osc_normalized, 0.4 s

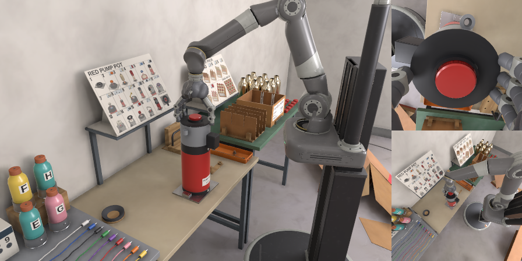R 553 23 376, 2 0 -100, 98 -22 2, 127, tips 0 -77 176, 30 67 178, 0 73 178, -30 66 178. Base. Camera 287 1308 930, 18 -89 -42, -98 -20 -1

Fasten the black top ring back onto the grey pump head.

[0.000, 0.000, 0.000, 0.000, 0.000, 0.000, -0.78, 0.000, -0.155, -0.017, 0.000, 0.088, -0.010, 0.000, 0.109, -0.016, 0.000, 0.089, -0.008, 0.000, 0.000, 0.000]
